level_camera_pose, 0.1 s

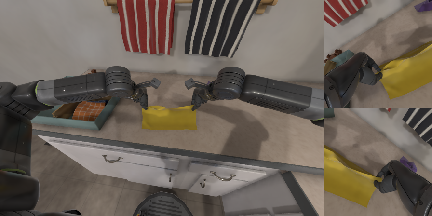R 147 355 370, -14 99 0, 3 1 100, 0, tips 16 40 123, 17 54 124, 6 45 63, -10 43 56, -22 42 51. L -79 354 376, 14 99 -1, -3 -1 -100, 0, tips 16 -39 123, 16 -54 124, 7 -45 63, -10 -43 56, -22 -42 51. Base. Head 8 42. Camera 430, 0 69 72, 100 0 0
R537589343486599500503501600000t500500500i500500500m500500500r500500500l500500500 L480588344514599499497499400000t500500500i500500500m500500500r500500500l500500500 B500500500 E500500

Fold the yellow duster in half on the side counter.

R535580340486599501510501599000t501516494i503485493l501499500 L479579346514599498490499400000t501485494i503515493
